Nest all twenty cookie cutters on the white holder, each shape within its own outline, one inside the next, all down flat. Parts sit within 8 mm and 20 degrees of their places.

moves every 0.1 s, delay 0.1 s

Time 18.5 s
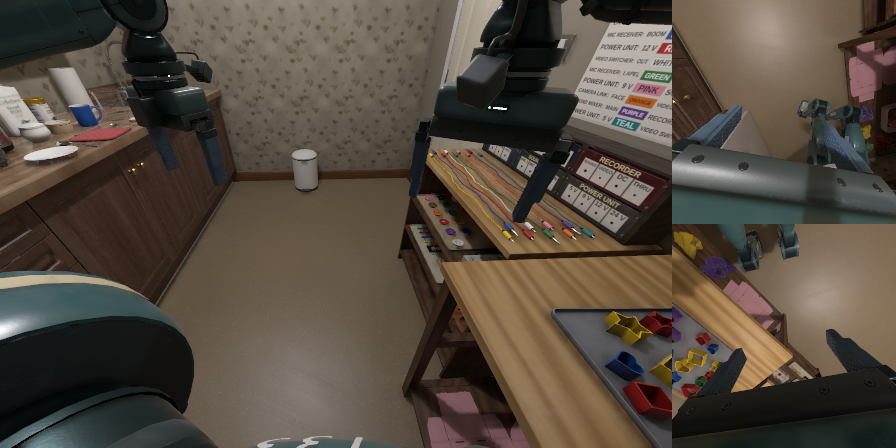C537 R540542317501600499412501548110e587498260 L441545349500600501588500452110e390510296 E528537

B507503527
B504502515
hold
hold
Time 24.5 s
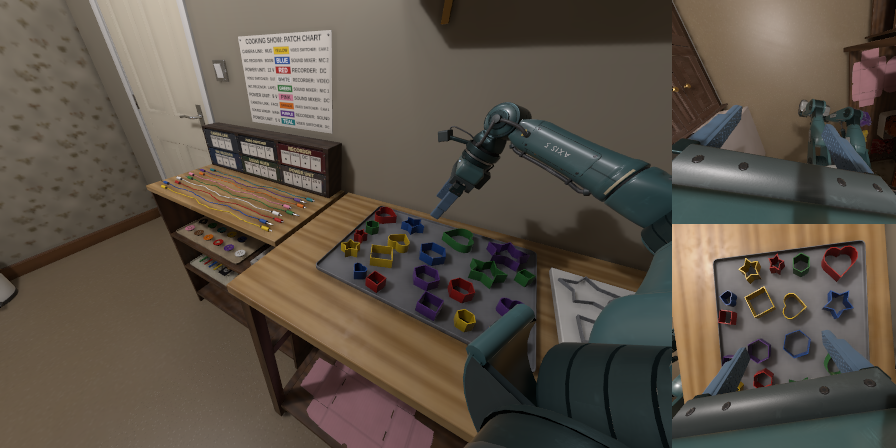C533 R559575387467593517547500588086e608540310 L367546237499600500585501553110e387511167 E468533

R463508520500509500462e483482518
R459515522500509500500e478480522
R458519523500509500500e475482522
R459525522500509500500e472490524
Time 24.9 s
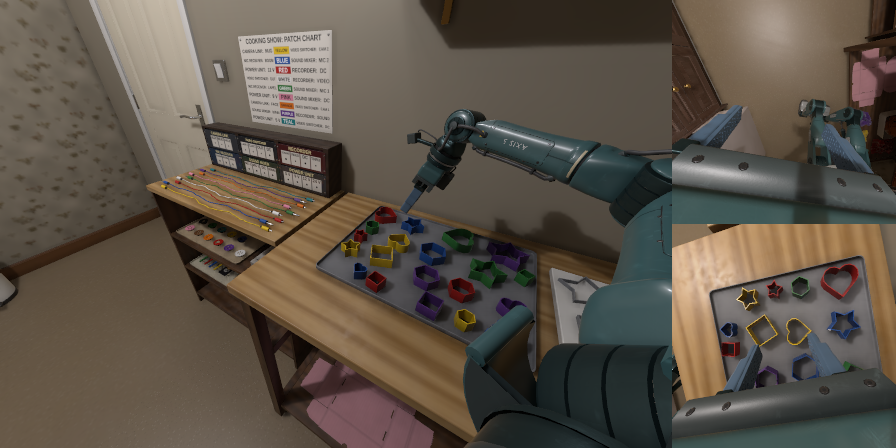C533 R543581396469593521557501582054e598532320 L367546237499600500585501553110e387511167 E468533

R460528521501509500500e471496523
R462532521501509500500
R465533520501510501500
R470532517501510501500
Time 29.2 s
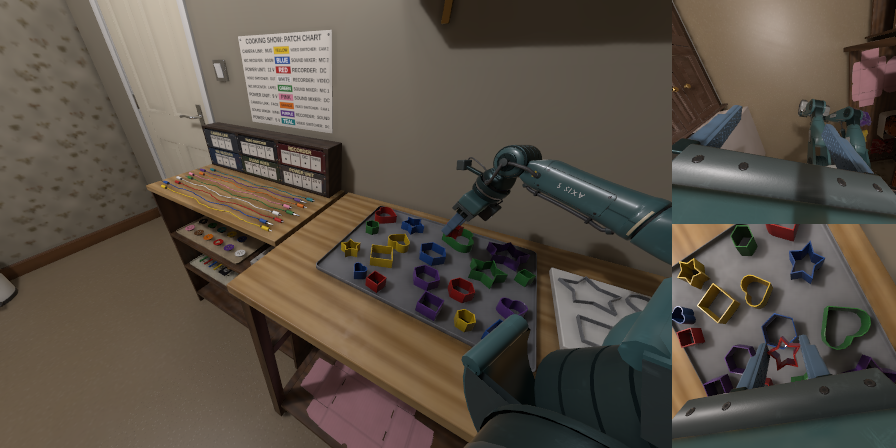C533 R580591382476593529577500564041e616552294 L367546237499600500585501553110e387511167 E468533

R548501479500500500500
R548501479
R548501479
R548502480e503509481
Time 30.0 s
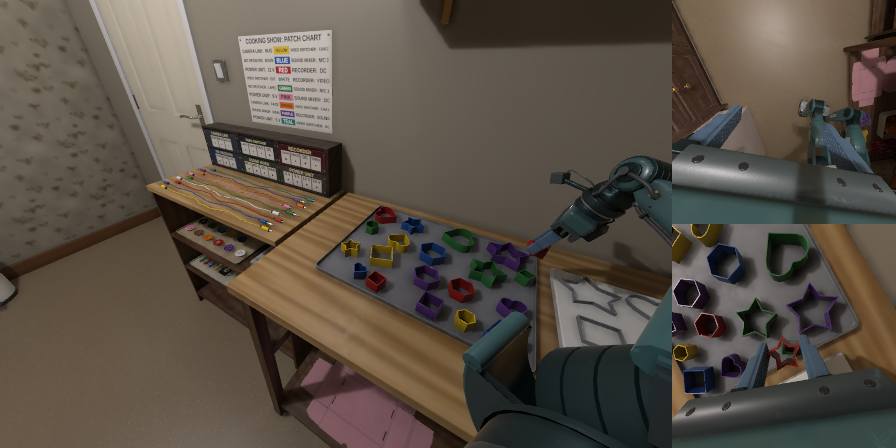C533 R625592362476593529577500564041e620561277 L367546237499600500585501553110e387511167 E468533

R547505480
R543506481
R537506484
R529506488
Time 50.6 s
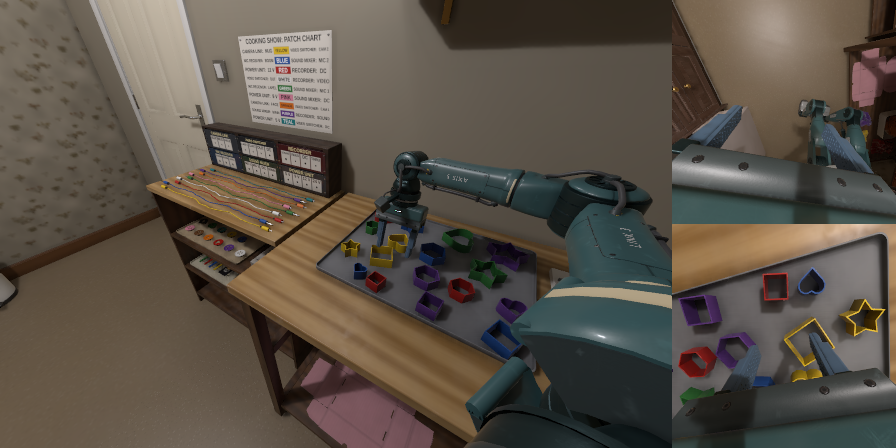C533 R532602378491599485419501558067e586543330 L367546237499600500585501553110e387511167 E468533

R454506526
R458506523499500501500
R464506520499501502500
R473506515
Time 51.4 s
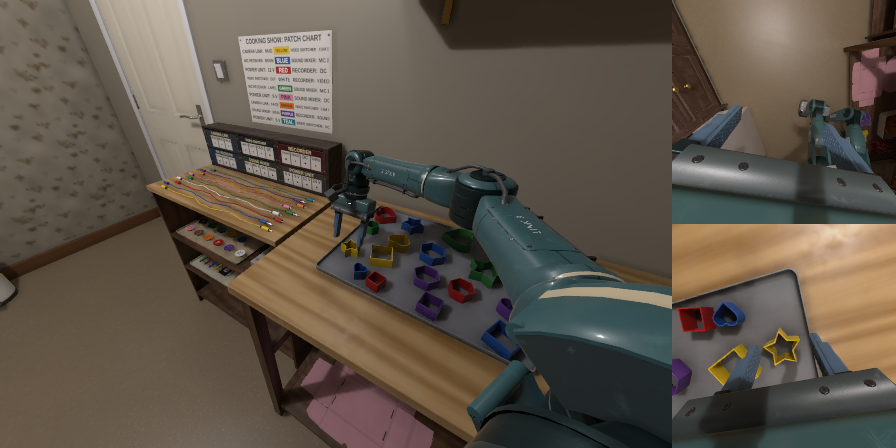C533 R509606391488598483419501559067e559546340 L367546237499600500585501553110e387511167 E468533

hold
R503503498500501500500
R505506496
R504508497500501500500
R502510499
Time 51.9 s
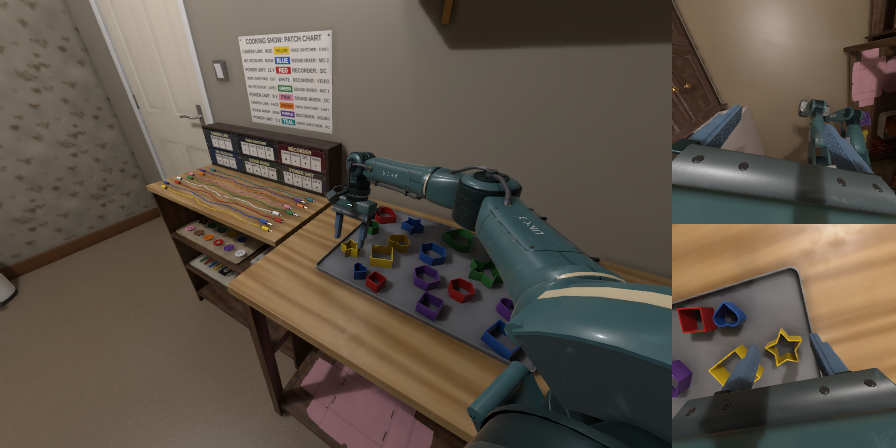C533 R510608390488598483420500560067e561547340 L367546237499600500585501553110e387511167 E468533

R500514500
R500516501
R500511500
R500505500
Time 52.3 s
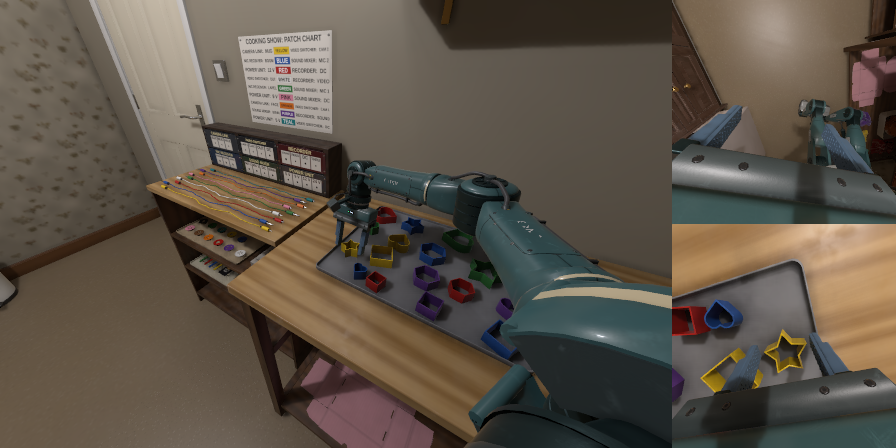C533 R510614390488598483420501560067e560550339 L367546237499600500585501553110e387511167 E468533

R500502500
hold
R500500500500500500481
hold
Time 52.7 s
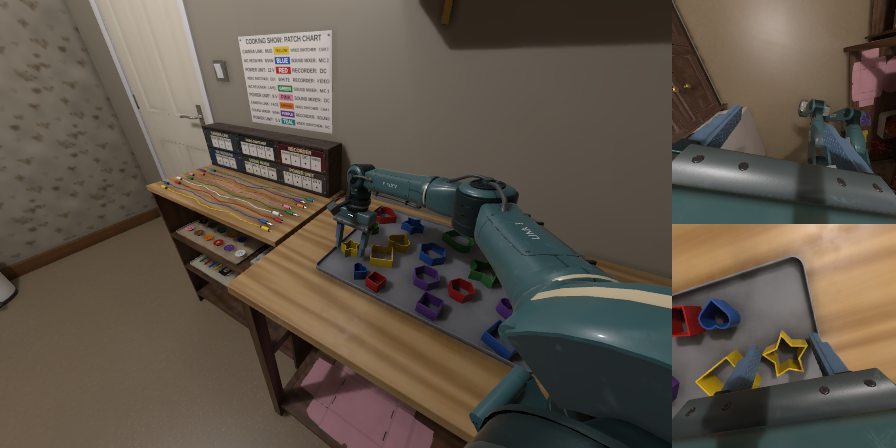C533 R510615390488598483420500560067e560550339 L367546237499600500585501553110e387511167 E468533

hold
hold
hold
hold
R500490500
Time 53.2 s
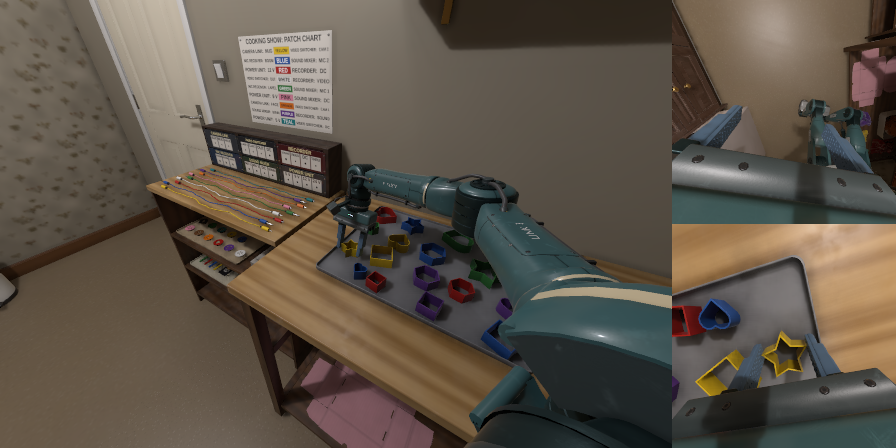C533 R510615390488598483420500560056e560550339 L367546237499600500585501553110e387511167 E468533

R502479499
R510472496
R521470493
R534476490500501500500
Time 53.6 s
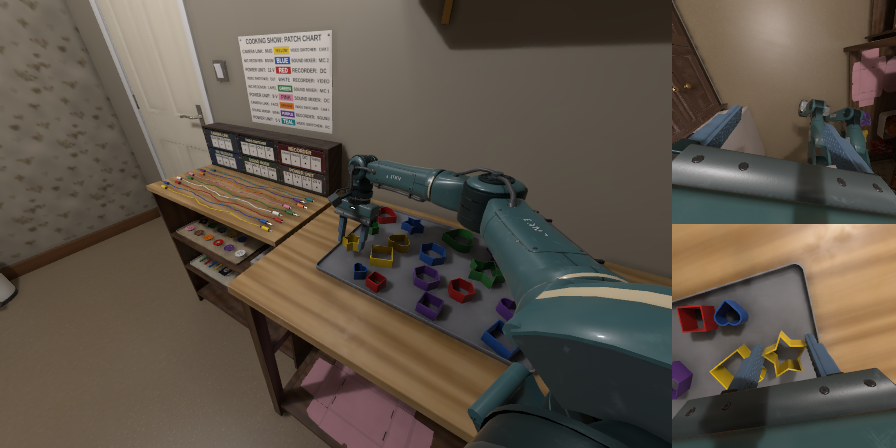C533 R515604389488598483420500560056e567545338 L367546237499600500585501553110e387511167 E468533

R544485487500503500500
R548491485499505501500
R549493485499505501500
R549494485499505500500
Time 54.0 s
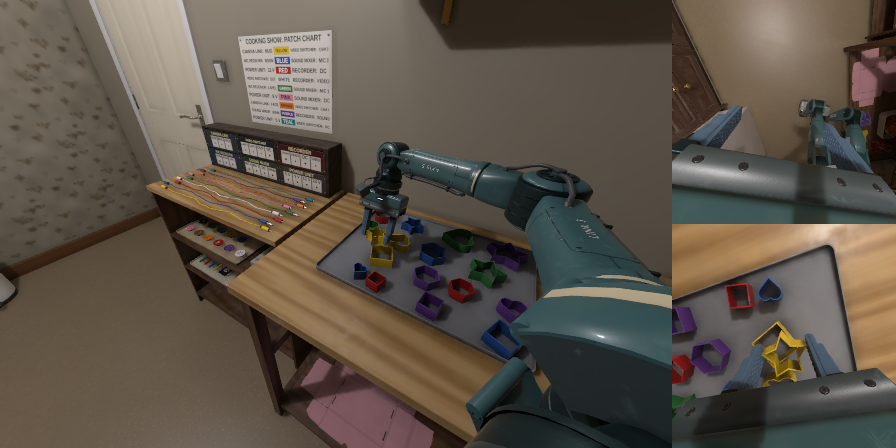C533 R535598383486598484424499565056e586544330 L367546237499600500585501553110e387511167 E468533

R550496485499506499500
R550497485500506500500
R549498485500506500500
R549498485499506500500
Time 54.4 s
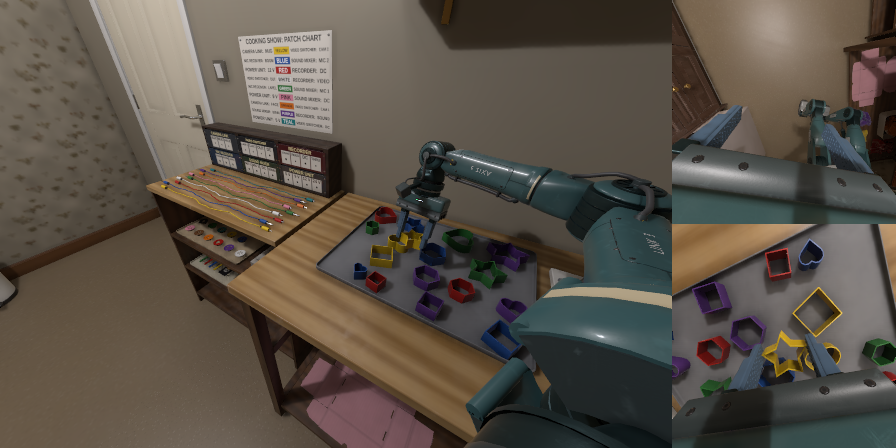C533 R556597376485598486430499572056e601543318 L367546237499600500585501553110e387511167 E468533

R550498486499506500500
R550499486500506500500
R550500485500506500500
R549500485500506500500
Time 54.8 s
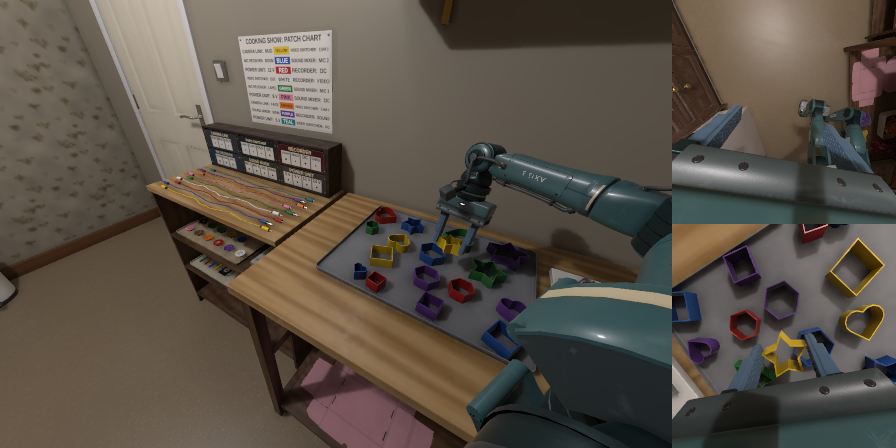C533 R576596370483598487436500577056e611543305 L367546237499600500585501553110e387511167 E468533

R549501485500506499500e515503474 Le500500500
R550501485500505499500
R550502485500505500500
R550502485500506500500
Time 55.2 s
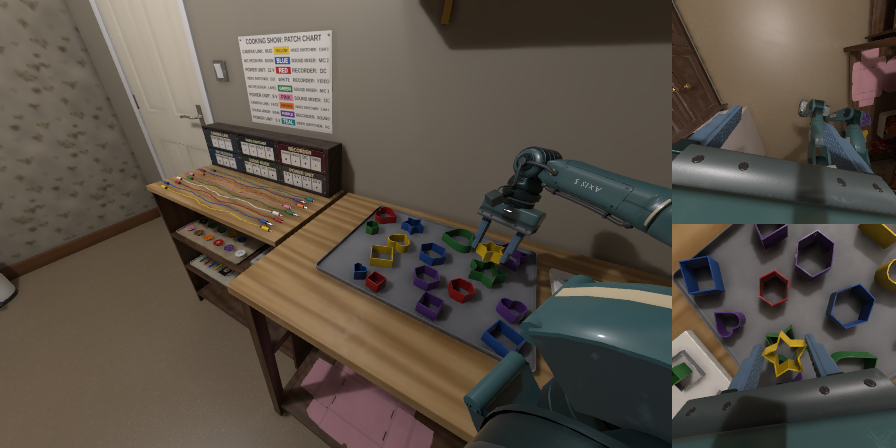C533 R597596364483598488443500582056e617543294 L367546237499600500585501553110e387511167 E468533

R549502485500506500500
R549503485500506499500
R550504486500506499500
R550505486500506500500
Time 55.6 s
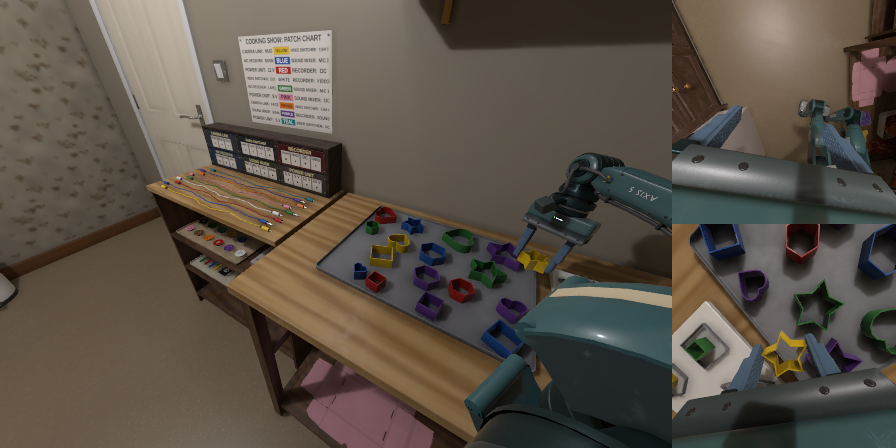C533 R622598356482598490452500588056e619543288 L367546237499600500585501553110e387511167 E468533

R549506485500506500500e502502496
R544506487500506499500e501503499
R538505489500506499500e500502503
R529505492500504499500e499500504
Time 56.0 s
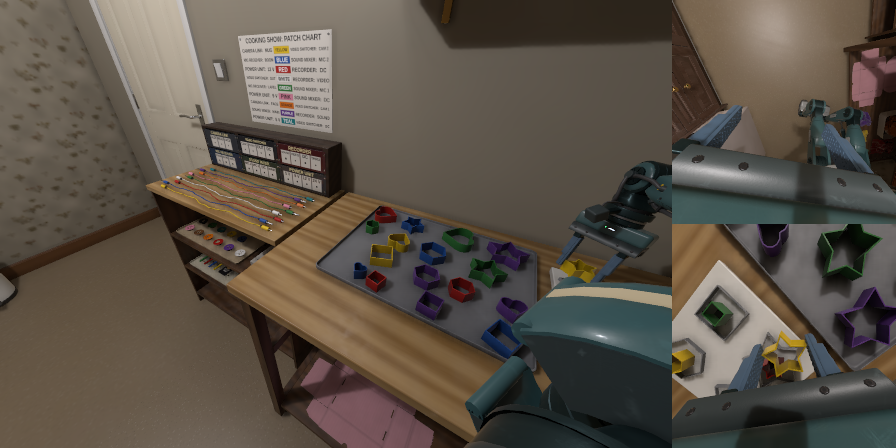C533 R641599350480598492460500592056e619543287 L367545237499600500585501553110e387511167 E468533

R520505494500503499500e499500504
R511503497e499500503
Re500500501
hold
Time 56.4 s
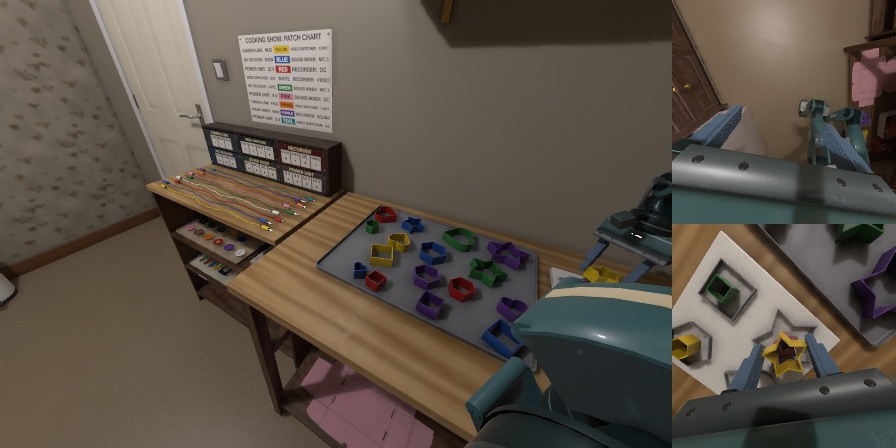C533 R647601349481598492463500593056e619543288 L367545237499600500585501553110e387511167 E468533

hold
R499502500499501500500
R499505499499502500500
R499508500
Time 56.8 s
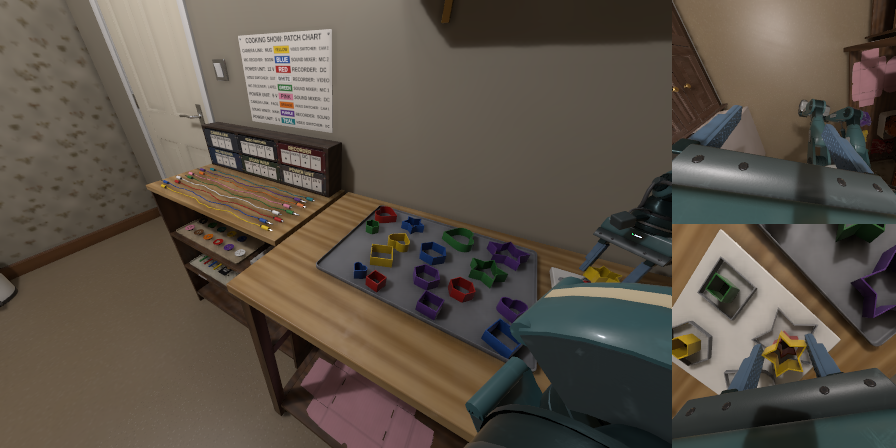C533 R647601348481598492464501593056e619543288 L367545237499600500585501553110e387511167 E468533

R500511500
R500515500
R499517500
R499514501
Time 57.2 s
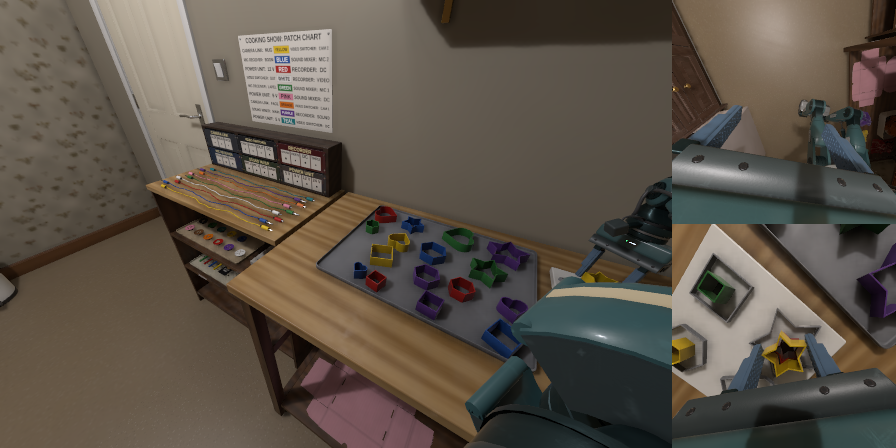C533 R647607348481598492464501593056e619544289 L367545237499600500585501553110e387511167 E468533

R500508500
R500503500
hold
hold
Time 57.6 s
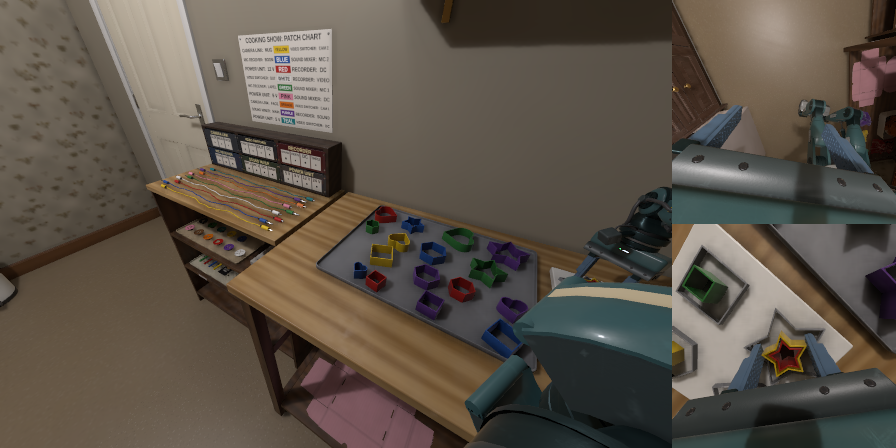C533 R646610348481598492464501593056e619544289 L367545237499600500585501553110e387511167 E468533

R500500500500499500510
R500500500500499500509
hold
hold
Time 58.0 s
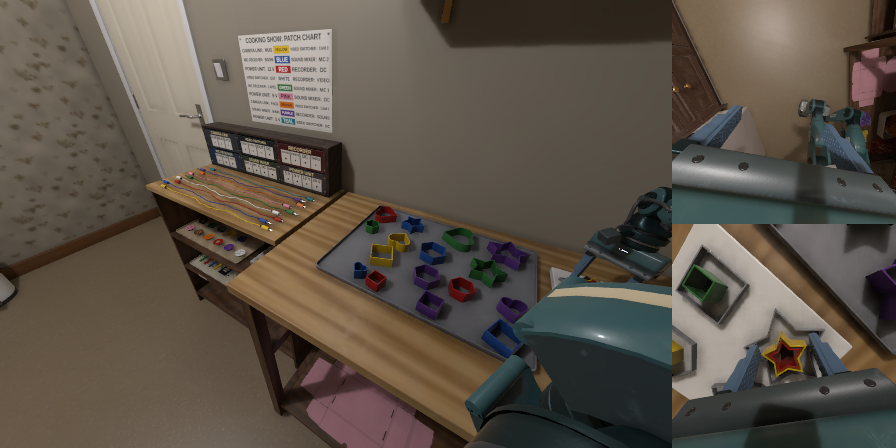C533 R646610348481598492463501593065e619544290 L367545237499600500585501553110e387511167 E468533

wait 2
R500489500
R497479500
R481478502500502499500e504498487
R463482505500503499500e506499483
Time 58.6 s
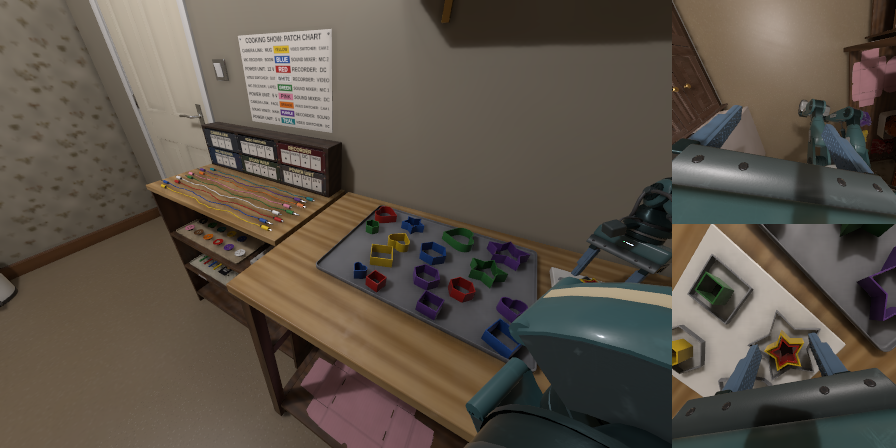C533 R643603349481598492464501593065e620543286 L367546237499600500585501553110e387511167 E468533

R451487508500503499500e504500483
R447492508501504498479e504499488
R445496509501505498500e502499494
R445497509500505499500e499501500
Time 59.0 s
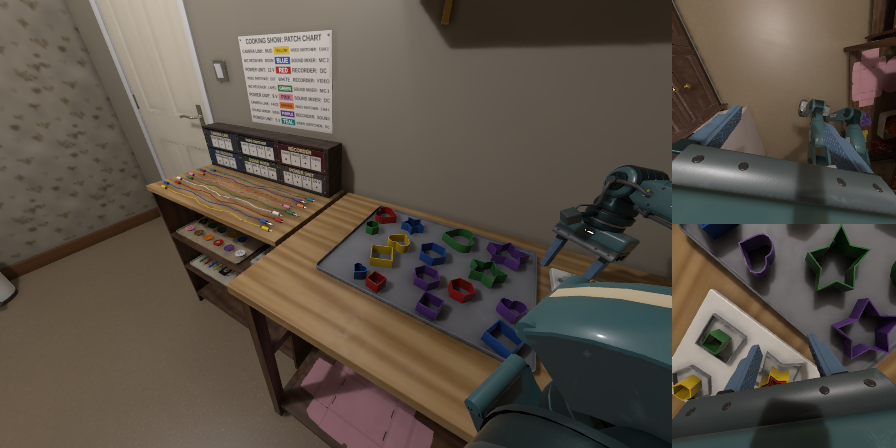C533 R621600353485599495470501595054e621543281 L367546237499600500585501553110e387511167 E468533

R445498508500505499500
R444499509500505498500
R444500509500505498500
R445501509501505498500
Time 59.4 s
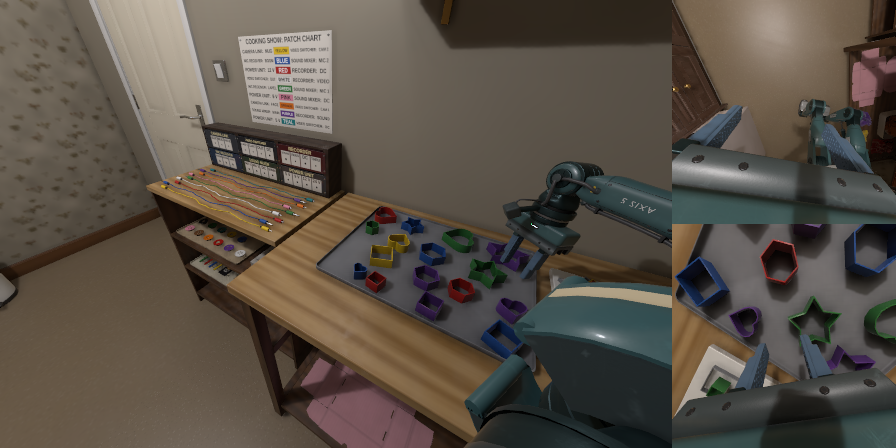C533 R593599357488599496478501598044e620543285 L367546237499600500585501553110e387511167 E468533

R446501508501505498500
R445501508500505498500
R445502509500505498500
R445503509500505498500
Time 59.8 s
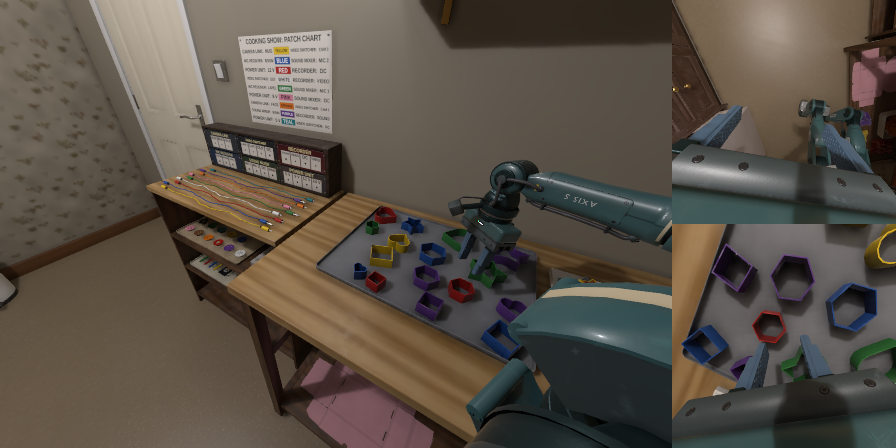C533 R572600360491600498485501599044e616542297 L367546237499600500585501553110e387511167 E468533

R446503508500505498500
R446504508501505498500
R446504508501505498500
R445504508500505498500
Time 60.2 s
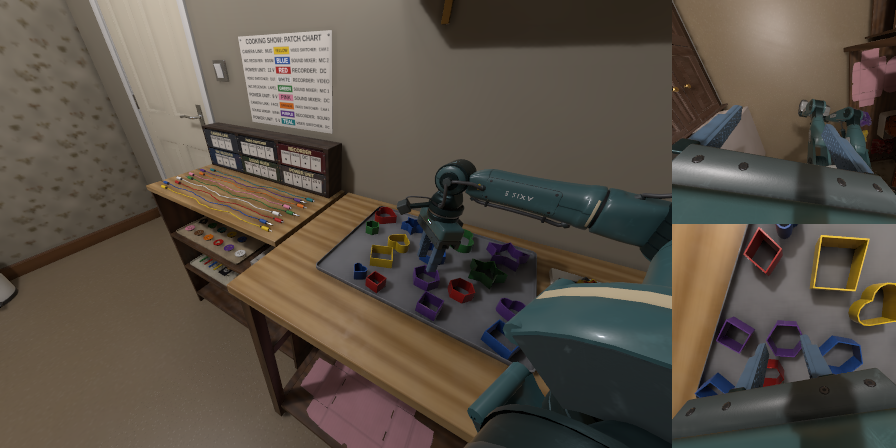C533 R549602364495600499492500600044e606544312 L367546237499600500585501553110e387511167 E468533

R445505509500505498500e466500537
R447507508500505498500e463499534
R452507507501505498500e463500529
R458507506501505498500
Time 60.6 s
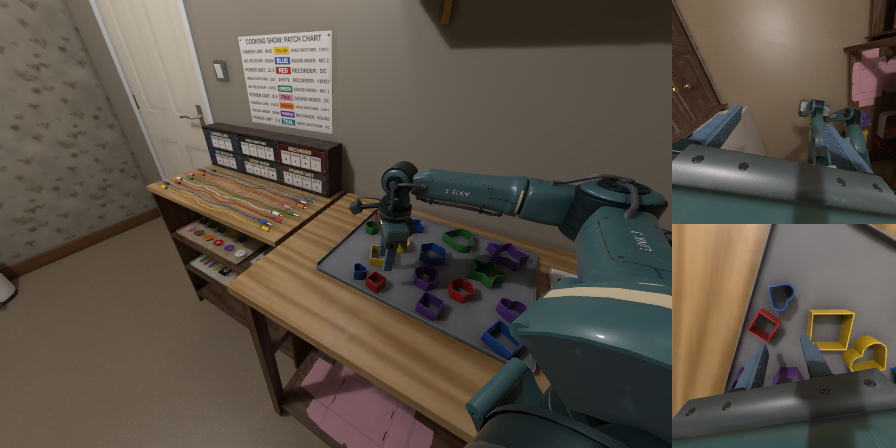C533 R526605367498600499500501600044e590544327 L367546237499600500585501553110e387511167 E468533

R468505505500504498500
R478505504500502499500
R489503502
hold
